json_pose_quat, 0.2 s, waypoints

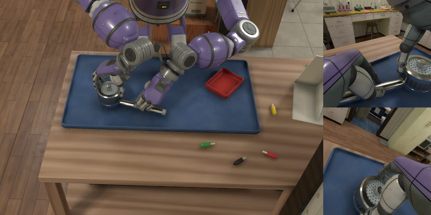R 556 -232 69, 0 0 -100, -50 -86 0, 71, tips 14 5 125, 21 91 126, 4 91 125, -12 87 122. L 591 -143 35, -20 -52 -83, -93 37 -1, 2, tips 17 -34 124, 16 -58 125, 6 -44 70, -10 -40 62. Base. Camera 1457 -175 998, -66 9 -75, 10 99 3
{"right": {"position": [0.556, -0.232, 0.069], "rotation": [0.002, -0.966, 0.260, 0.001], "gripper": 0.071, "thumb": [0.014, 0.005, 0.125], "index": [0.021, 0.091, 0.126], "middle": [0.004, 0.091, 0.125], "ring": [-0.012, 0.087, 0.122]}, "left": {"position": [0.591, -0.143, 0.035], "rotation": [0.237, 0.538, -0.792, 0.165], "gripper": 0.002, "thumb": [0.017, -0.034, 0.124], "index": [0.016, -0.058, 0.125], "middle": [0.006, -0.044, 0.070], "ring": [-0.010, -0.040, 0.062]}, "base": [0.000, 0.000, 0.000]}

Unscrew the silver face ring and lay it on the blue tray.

{"right": {"position": [0.555, -0.233, 0.069], "rotation": [0.001, -0.999, 0.034, 0.002], "gripper": 0.056, "thumb": [0.015, 0.039, 0.120], "index": [0.020, 0.070, 0.125], "middle": [0.004, 0.081, 0.124], "ring": [-0.012, 0.086, 0.122]}, "left": {"position": [0.591, -0.142, 0.028], "rotation": [0.236, 0.540, -0.792, 0.160], "gripper": 0.000, "thumb": [0.016, -0.041, 0.122], "index": [0.017, -0.052, 0.123]}}
